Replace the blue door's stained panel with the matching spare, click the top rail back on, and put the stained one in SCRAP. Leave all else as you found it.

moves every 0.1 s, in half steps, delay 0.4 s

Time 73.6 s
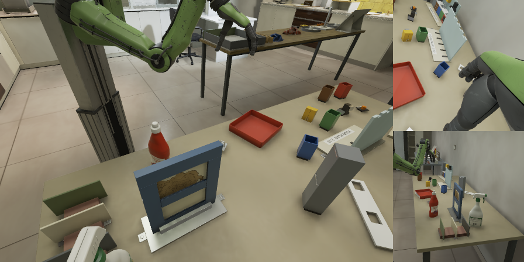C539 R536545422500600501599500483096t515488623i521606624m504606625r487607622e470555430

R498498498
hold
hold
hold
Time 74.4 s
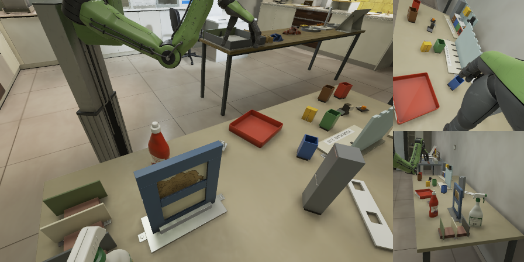C539 R542545439500600500600500494096t515488623i521606624m504606625r487607622e476555439

E430513
E397519
E372523
E355526
E349528
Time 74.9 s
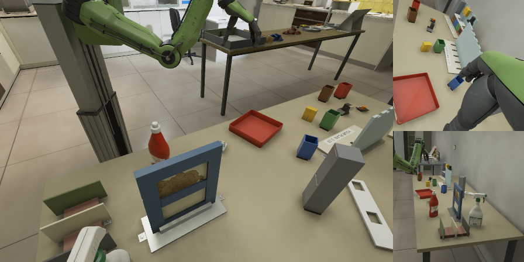C539 R542545439500600500600500493096t515488623i521606624m504606625r487607622e476555439

E354527
E371524
E397519
E431512
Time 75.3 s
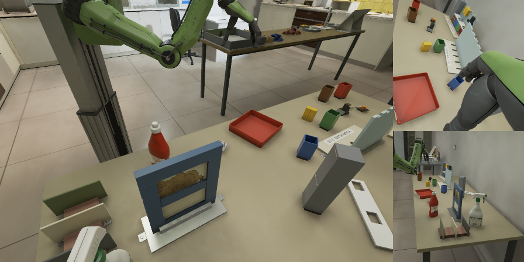C539 R542545439500600500600500493096t515488623i521606624m504606625r487607622e476555439

hold
hold
hold
hold
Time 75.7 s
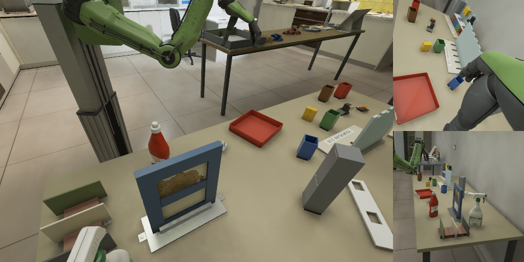C539 R542545439500600500600500493096t515488623i521606624m504606625r487607622e476555439

hold
hold
hold
hold
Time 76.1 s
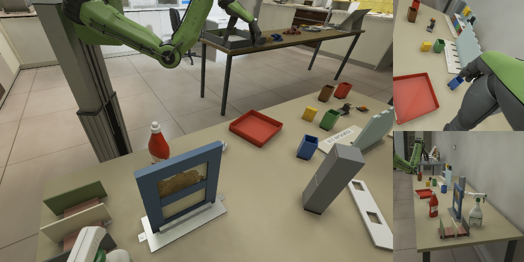C539 R542545439500600500600500493096t515488623i521606624m504606625r487607622e476555439

Ri501500500r500492501
Ri502500500m501500500r500462496
Rm502500500r502438471
Ri502500500m502500500r502448450
Rr503475455
Rr501496475
hold
Rr500501496
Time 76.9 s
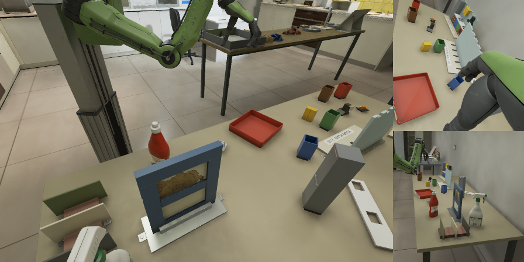C539 R542545439500600500600500493096t515488623i523605624m505606625r487564614e476555439

R494504486498504499500t500508501i500489501m500492500
R484514458496510495500t500512501i500485501m500488500
R474522432494516495500t500513501i500487500m500488500
R466526414491522495500t500512500i500489500m500488500
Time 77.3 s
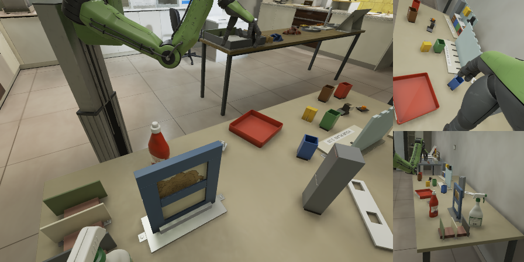C539 R542545439500600500600500493096t515488623i524605624m506606625r490540569e476555439

R460528409490524497500t500513500i500488500m500488500
R455528409489524499500t500512500i500494500m500488500
R455528409488526501500t500505500i500495500m500495500
R455526409488526501500t500503500i500497500m500495500
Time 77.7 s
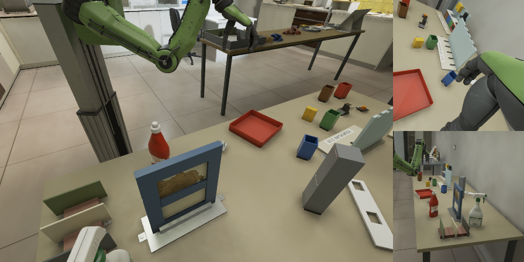C539 R539547431503600497599497487079t515499624i524591625m506595625r490540566e473560434

R453524410487526502500t500499500i500499500m500499500
R451524409488526505500t500507499i499497499m500495499r500500499
R451524409488528505500t500502500i500499500m500498500
R450524410488528505500t500506500i500496500m500496500
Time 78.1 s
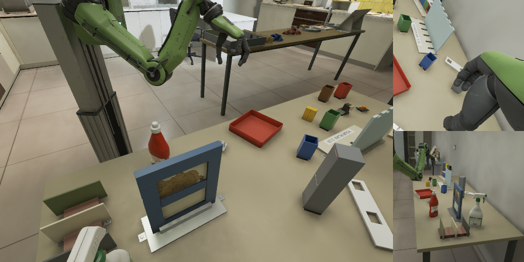C539 R530554410503599489595494469053t515513624i524581625m506582625r490540566e465567420

R450524410488528505500t500499500i500501500m500501500
R450524410488528505500t500499500i500501500m500501500r500500501
R450524410487528507500
R450524410487528507500
